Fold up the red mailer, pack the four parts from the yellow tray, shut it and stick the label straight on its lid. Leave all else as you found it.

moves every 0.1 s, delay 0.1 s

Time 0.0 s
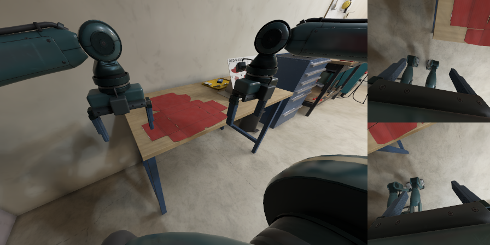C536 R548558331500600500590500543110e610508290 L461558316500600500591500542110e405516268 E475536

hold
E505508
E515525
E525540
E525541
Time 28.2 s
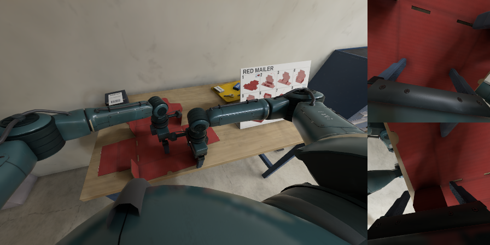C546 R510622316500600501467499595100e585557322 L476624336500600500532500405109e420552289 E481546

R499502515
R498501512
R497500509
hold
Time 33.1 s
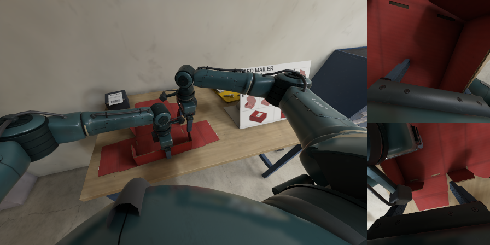C546 R500602350500600500468500595100e571547328 L479624328499600503532503405093e418551288 E481546

R481506554498499500500
R488522536
R495538515e484511500
R500540503500500500500e494514499
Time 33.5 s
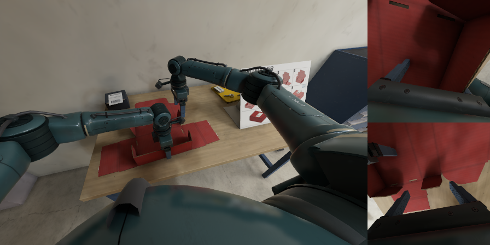C546 R493604370501600497466503594100e555548330 L479624328499600503532503405093e418551288 E481546

R501530501
R500517500
R500507501
hold
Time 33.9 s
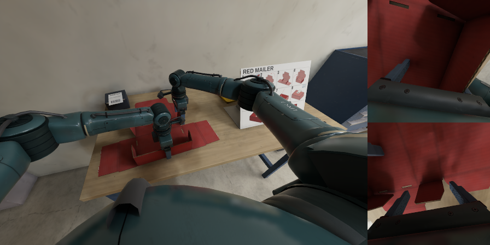C546 R493616371501600497466503594100e553553330 L479624328499600503532503405093e418551288 E481546

hold
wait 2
R500502500
R500503500
hold
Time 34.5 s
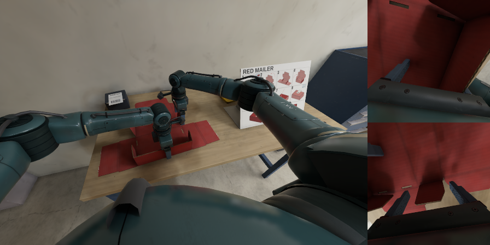C546 R493617371501600497466503594100e553553330 L479624328499600503532503405093e418551288 E481546

hold
hold
R500501498 L501515498
R501501495 L501518498
R503501494
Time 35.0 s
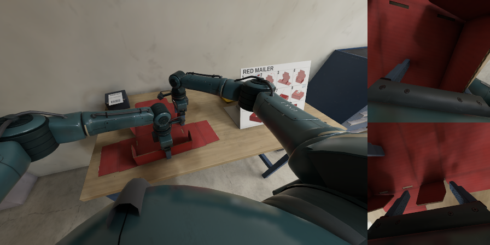C546 R493617370501600498466503594100e554553330 L479624328499600503532503405093e418551288 E481546

R503501495
R502499496
R502495497
R502493496
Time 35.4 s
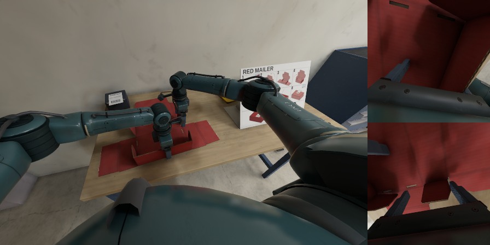C546 R494616367501600498466502594101e557553330 L479624328499600503532503405093e418551288 E481546

R502492494
R503491493
R504491491
R504491489
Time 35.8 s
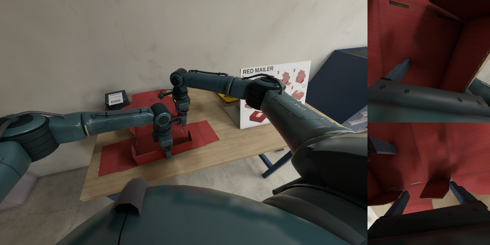C546 R495611364501600498466502594102e560552330 L479624328499600503532503405093e418551288 E481546

R505492487
R506493485499500499500
R506494484
R507496482
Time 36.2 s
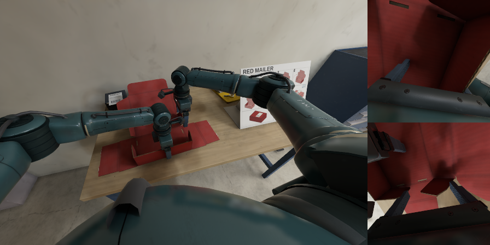C546 R497607359501600499466501594102e564550329 L479624328499600503532503405093e418551288 E481546

R508499481
R508502480e512496498
R508504480e513498497
R508507480
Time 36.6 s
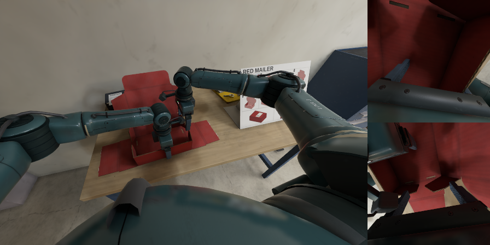C546 R499605351500600499467501594101e570549329 L479624328499600503532503405093e418551288 E481546

R507510482498499499491
R504511489499499500500
R501512497501500500482
R500513501
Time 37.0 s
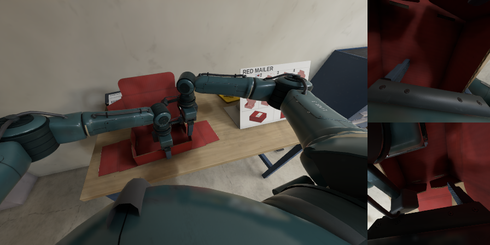C546 R501607345500600501466499594089e574550327 L479624328499600503532503405093e418551288 E481546

R500514501
R500514500
hold
hold
L501504498495500498517
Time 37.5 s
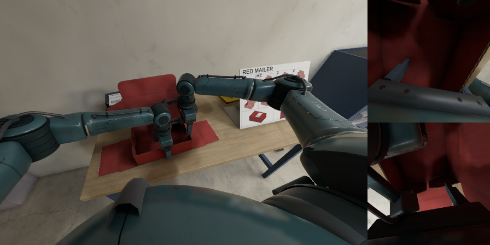C546 R501608346500600503466498594080e574550328 L479624329499600503532503405093e418552289 E481546

L501488497
L500466499
L499450499
L490450497499495500500e486472497
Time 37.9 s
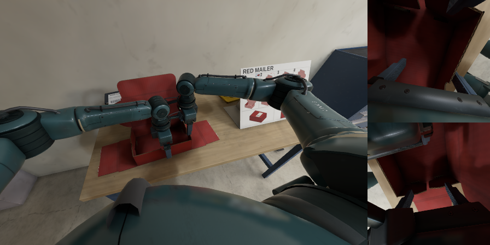C546 R501608345500600502466498594080e574550327 L479612327500600499532499405110e416546288 E481546

L478459495499489500460e478475492
L461477492499482500460e465484484
L450493490499477500460e458493477
L445501489500475500460e456499472
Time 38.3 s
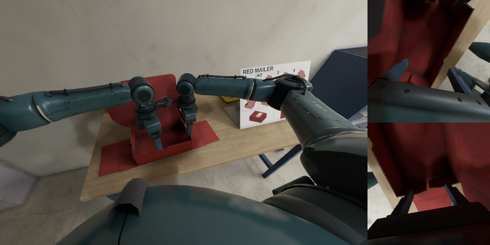C546 R501608345500600502466498594080e574550327 L464600323501600499554499416091e402538281 E481546

L444501490500474500460e459499469
L444502489499474501460e462499467
L444502489499474501460e466499465
L445504489500473501460e468500464
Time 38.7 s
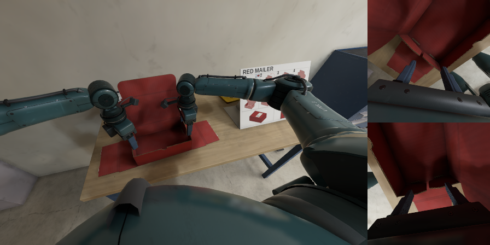C546 R501608345500600502466498594080e575550327 L441600318500600500582500442055e386538267 E481546

L446507490500471500460e472502464
L452511492500470500460e479503469
L459516492499469501463e485505475
L463519494499468501500
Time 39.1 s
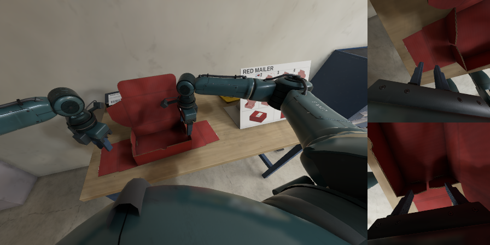C546 R501608345500600502466498594080e575550327 L422603314500600501597500478023e377539256 E481546

L466521494500468500500
L467526495500470500500
L471530495499473500500
L482531498499483500500
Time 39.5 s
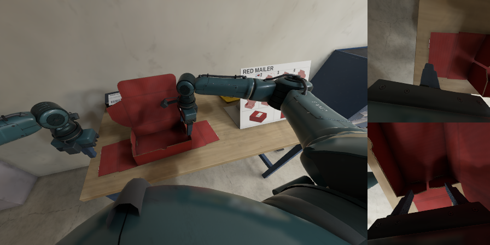C546 R501608345500600502466498594080e575550327 L407614310500600500596500527000e372544246 E481546

L493529500500493500500
L499523501
L500517501
L500509501e501501502
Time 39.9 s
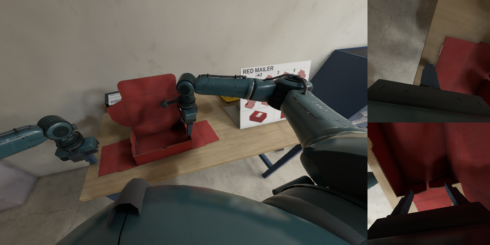C546 R501608345500600502466498594080e575550327 L405623310500600500594500534000e372547245 E481546

L501504502e501498503
L506502504
L512502506
L511502505
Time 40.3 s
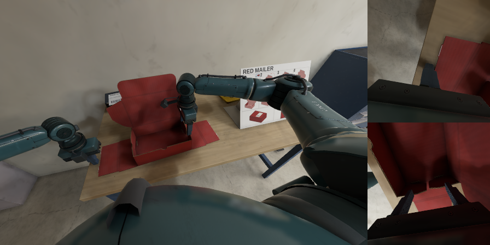C546 R501608345500600502466498594080e575550327 L406624311500600500594500534000e373547247 E481546

hold
hold
L504496503
L505489503
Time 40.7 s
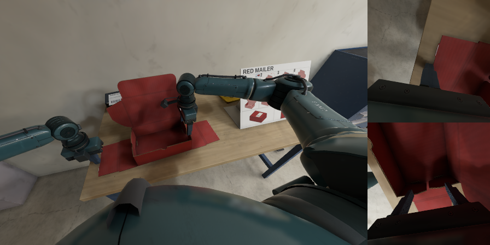C546 R501608345500600502466498594080e575550327 L407624311499600500594501534000e374547248 E481546

L507482504
L510479505
L513479506
L516480507
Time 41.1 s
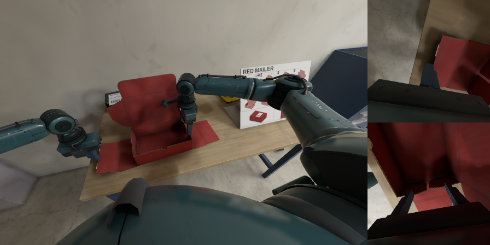C546 R501608345500600502466498594080e575550327 L409617312499600500594501534000e374545248 E481546

L520484509
L523489510
L527494511e509497517
L529499512e510497518
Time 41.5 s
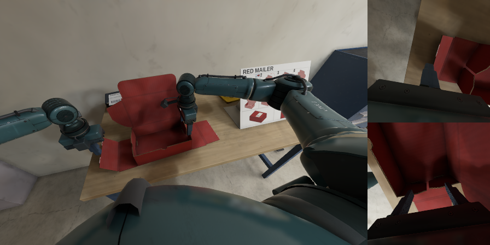C546 R501608345500600502466498594080e575550327 L415609314499600500594501534000e375543252 E481546

L528502511
L525505510
L515514506
L504521503
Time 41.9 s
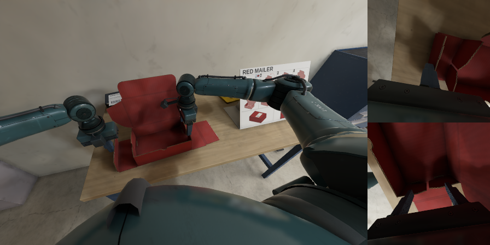C546 R501608345500600502466498594080e574550327 L426611318500600500594500533000e380543259 E481546

L494525500
L490526498
L492522498
L497516499
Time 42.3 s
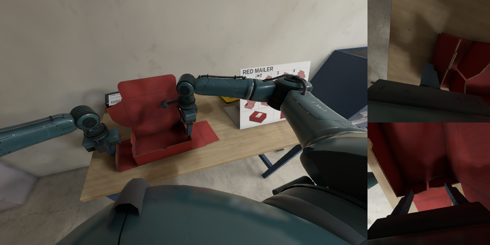C546 R501608345500600502466498594080e574550327 L424620317500600500594500533000e380548259 E481546

L502510502
L505505503
L506503503
L505503503
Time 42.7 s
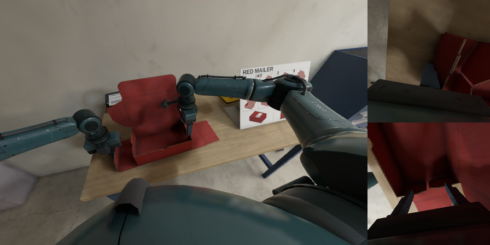C546 R501608345500600502466498594080e575550327 L424623317500600500594500534000e380549259 E481546

hold
hold
L505494503
L507486504
L509480505e501489504
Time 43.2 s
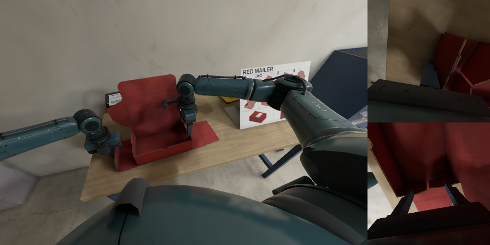C546 R501608345500600502466498594080e575550327 L424622317499600500594501534000e380549260 E481546

L511480506
R501514501 L514481507
L516481508
L517484508
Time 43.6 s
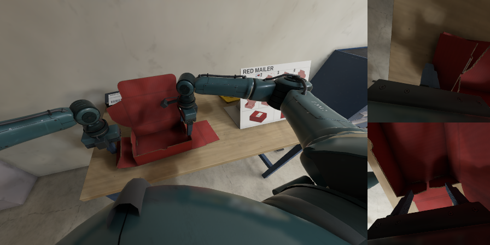C546 R501608345500600502466499594082e574550327 L427613318499600500594501534000e381544261 E481546

L517486508
L518487509
L518488509
L518490509
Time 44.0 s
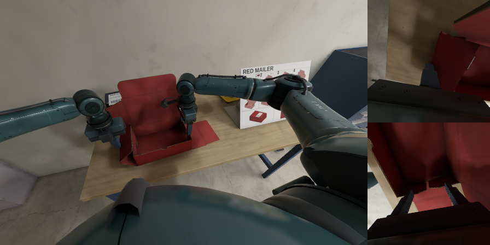C546 R501608345500600502466498594080e575550327 L433606320500600500594500533000e384542265 E481546

L517491508500500500512
L512491507
L509493505500500500524
L508497505
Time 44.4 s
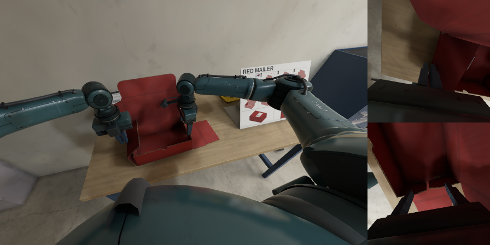C546 R501608345499600502466498594080e575550327 L440602322500600500594501533011e387540269 E481546

L510501505500500500521
L509504505e506498506
L508506504500501500520
L507509504
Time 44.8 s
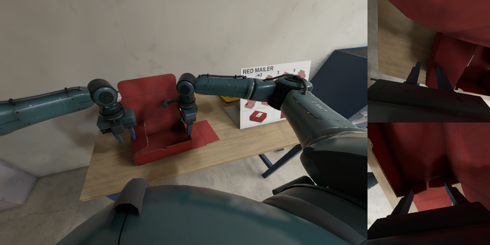C546 R501608345499600502466498594080e575550327 L444602324499600500594501533044e391540272 E481546

L505512503500500499515
L504514503
L504516503500500500494
L505517505503500502500
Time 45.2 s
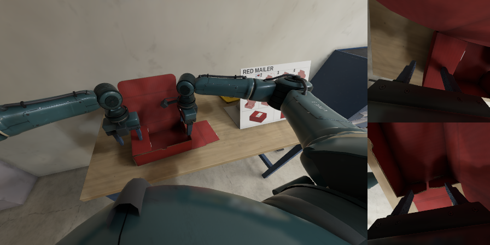C546 R501608345499600502466498594080e575550327 L446605324500600500594500533063e391542273 E481546

L506516506507500503487
L503516506510500504500
L498515506512500505485
L494513506514500505500
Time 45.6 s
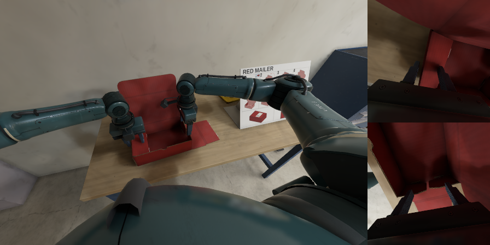C546 R501608345499600502466498594080e574550327 L448611326497599510594500533047e393544274 E481546

L493511506515500505481
L492509505515500506500e495502495
L492507505515500506490e496501496
R501511500 L492508507515499506490e497503497
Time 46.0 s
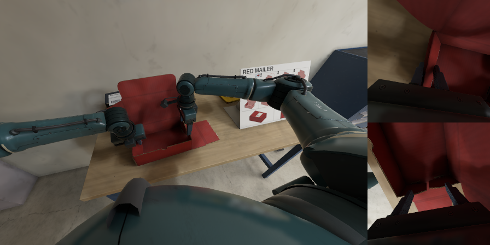C546 R501608345499600502466498594080e574550327 L446615328490595531595500533024e390545272 E481546

R501509500 L493508508514499505490
R501508500 L495508507512500505490
L497509506510500504500
L498512505506499503500
